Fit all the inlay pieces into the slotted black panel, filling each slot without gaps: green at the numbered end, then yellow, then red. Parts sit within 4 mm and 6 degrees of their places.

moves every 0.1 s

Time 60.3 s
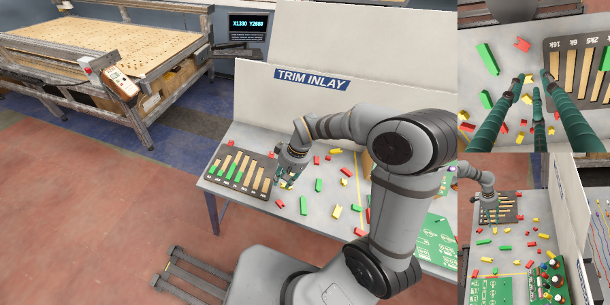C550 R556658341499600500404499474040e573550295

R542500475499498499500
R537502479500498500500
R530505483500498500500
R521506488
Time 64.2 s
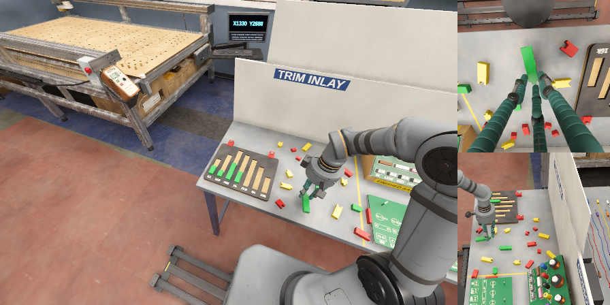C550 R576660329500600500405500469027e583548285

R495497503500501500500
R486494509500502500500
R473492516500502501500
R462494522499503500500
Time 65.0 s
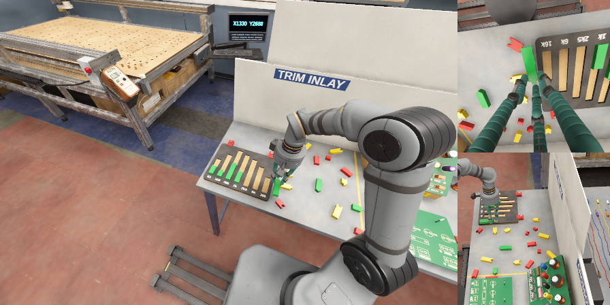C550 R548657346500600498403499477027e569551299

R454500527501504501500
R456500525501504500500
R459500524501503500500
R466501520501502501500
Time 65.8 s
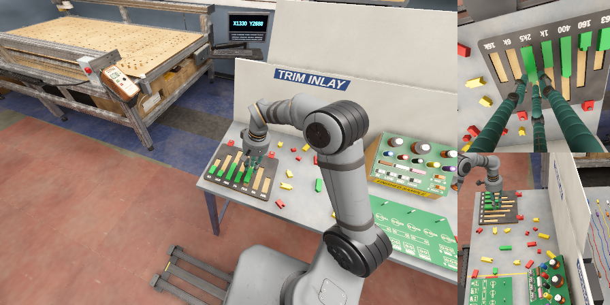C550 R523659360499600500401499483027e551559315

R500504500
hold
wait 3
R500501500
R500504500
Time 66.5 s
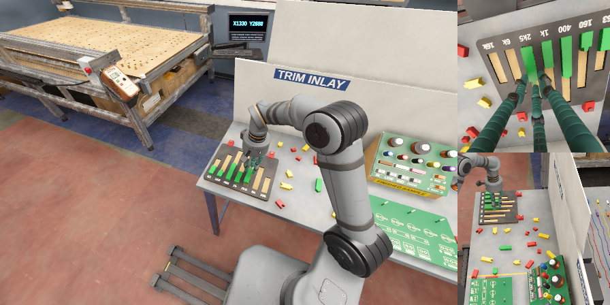C550 R523660360499600500401499483027e551559315

R500506499
R500507499
R500508500
R500508501e501506501
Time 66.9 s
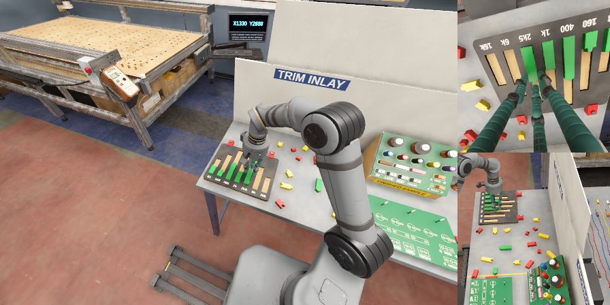C550 R523663360499600500401499483027e550560316

R500507500
R500504499
R500502499
R500501499
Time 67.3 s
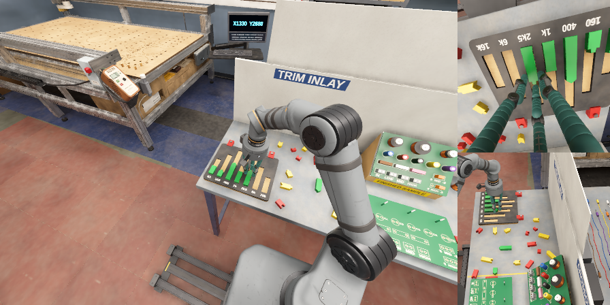C550 R523665360499600500401499483027e551562316

hold
R500501499
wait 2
R500501499500501500510
R500501499500501500505
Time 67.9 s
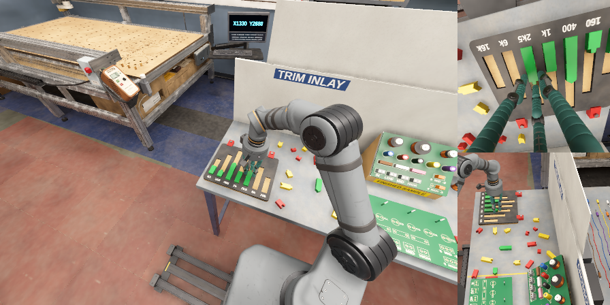C550 R523665359499600500401499484030e551562316

hold
hold
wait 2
R500496500
R500491500
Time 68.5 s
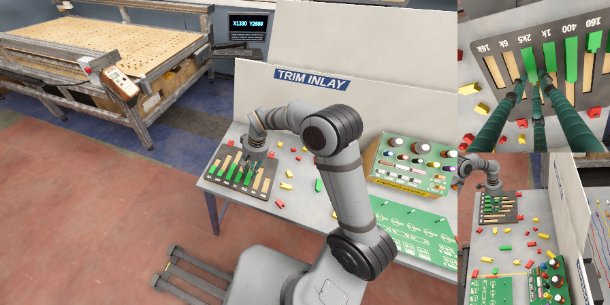C550 R523665359499600500401499484032e551561316

R500486500
R502483500500503500500
R509487498499512500500
R517494495499522500508
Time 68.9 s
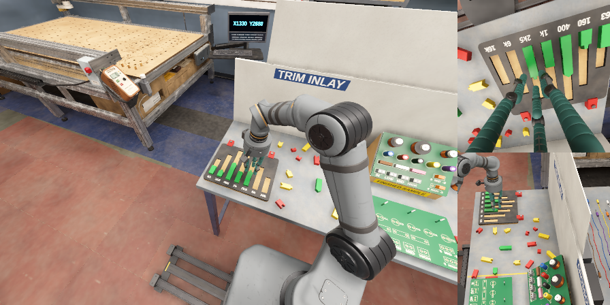C550 R525658359499600500400499492032e553558313

R527499492500534500500
R535499489500543499500
R538499488499547499500
R538500489499549500500
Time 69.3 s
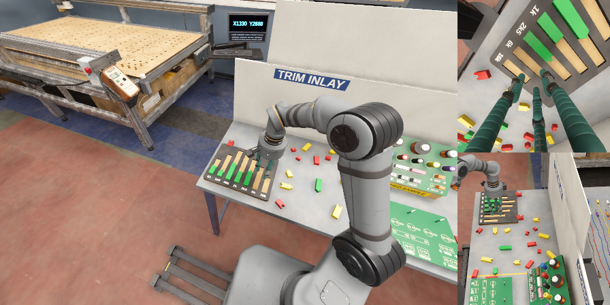C550 R539658355499600500414500551040e561555308

R538501489500549500500
R539500489500549499500
R539499489499549499500
R539500489499549499500e522498485
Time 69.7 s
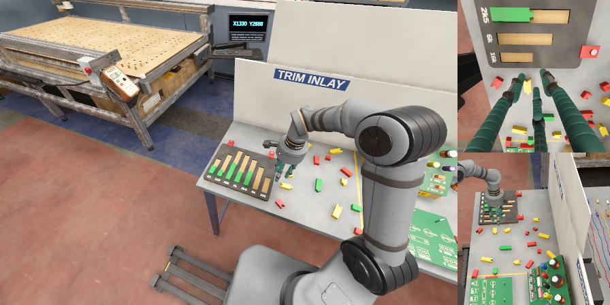C550 R556658350499600500472500596040e571552302

R538500489500549499500
R538500488500549499500
R538500489500549500500
R538501489500549500500
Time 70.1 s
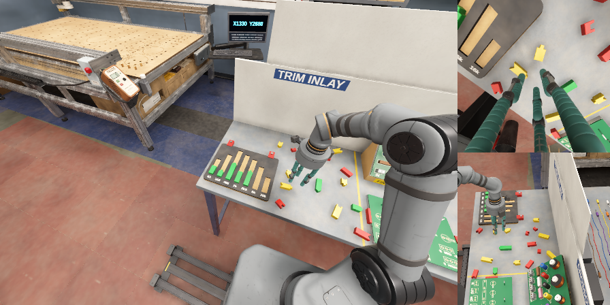C550 R573658345500600500545500589040e580552296

R538500489500549499500
R537500489500547499500
R533502490500542499500
R528505492500535499500
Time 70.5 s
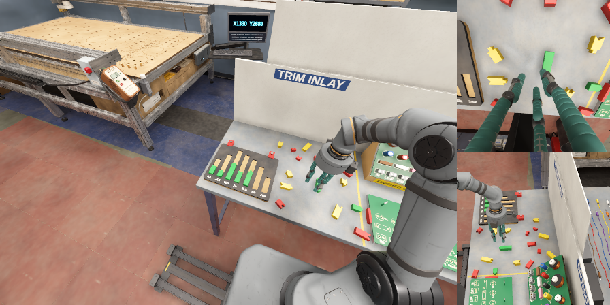C550 R589659340500600500593500538040e588551291

R519506495500525499500
R511506497500515500500
R505504498500507500500
R502502499
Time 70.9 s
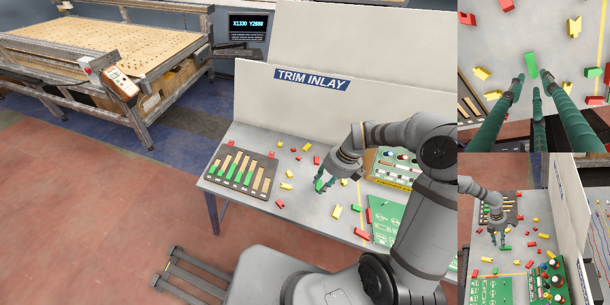C550 R595661339500600500599500512040e590551291

hold
hold
R500502500
R500504500500500499500
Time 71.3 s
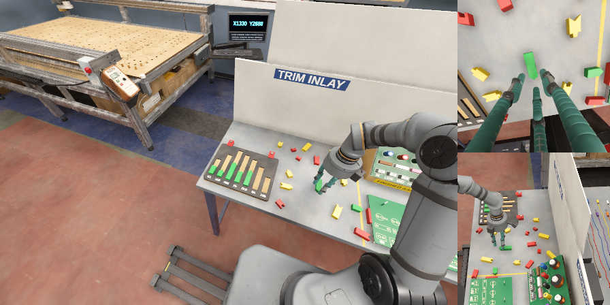C550 R595662338501600500599499512040e590551291

R500507500
R499510500
R500511500
R500509500
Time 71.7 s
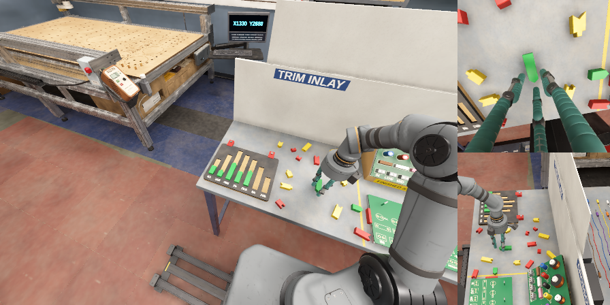C550 R595666339501600500599499512040e590553294

R500506500
hold
R500501500
R500500500500500500484
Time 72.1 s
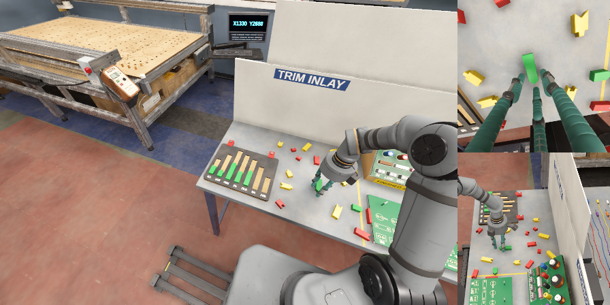C550 R595667339501600500599499512040e590553294

hold
hold
hold
hold
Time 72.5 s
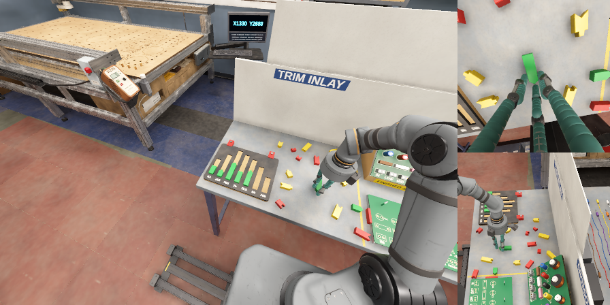C550 R595667339501600500599499512027e590553294

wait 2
R500497500
R500494500
R500488500
R500484500
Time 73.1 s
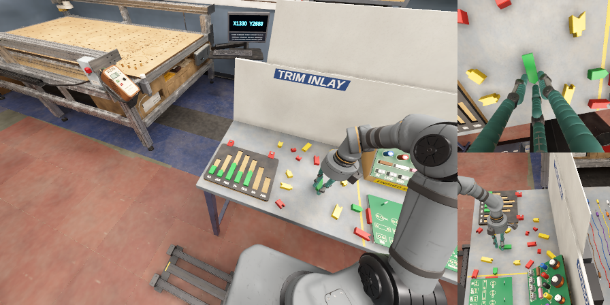C550 R595664339501600500599499512027e590552293

R500487500
R500492500
hold
R500499500
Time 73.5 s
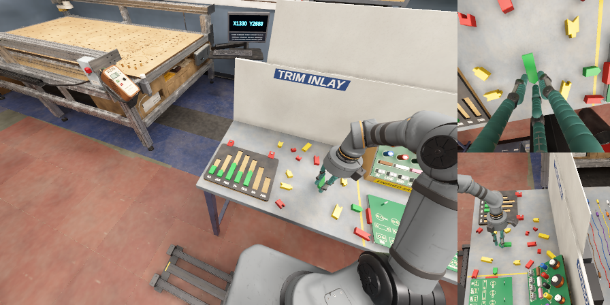C550 R595660339501600500599499512027e590551291

hold
hold
R498498499500496500500
R495496499500490500500
R488493499500478500500
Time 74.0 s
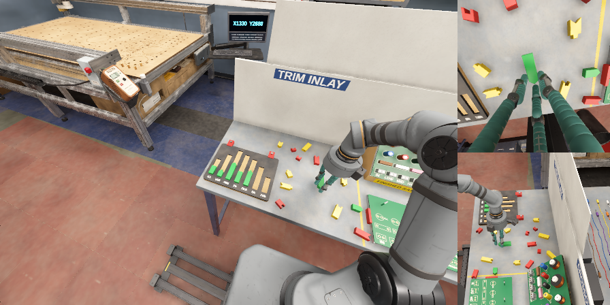C550 R594659338501600500598499519027e589550290

R482492499500465500500
R477495501500457500500
R475498503500452501500
R474499505500450501500e492503502
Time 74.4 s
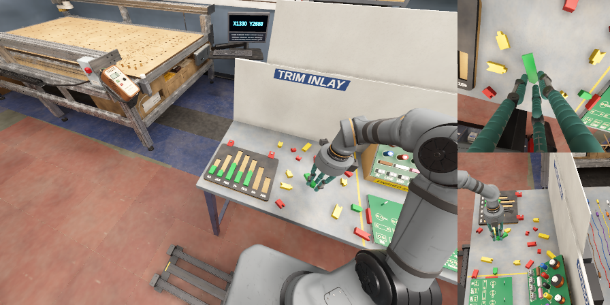C550 R585657339501600501568499573027e585549289

R473500506500450500500
R472500508500451500500
R469500511500450501500
R467500513500450501500
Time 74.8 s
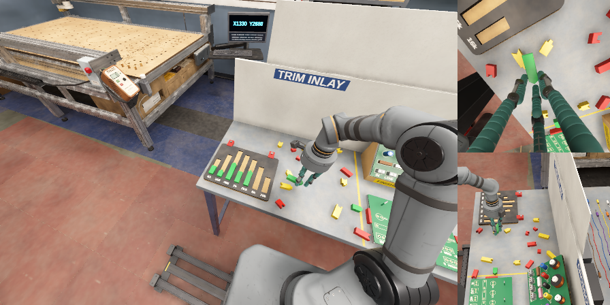C550 R572657342500600501498499600027e580550293

R466500513500450501500
R463500512500450500500
R461500513500450500500
R458500512500450501500
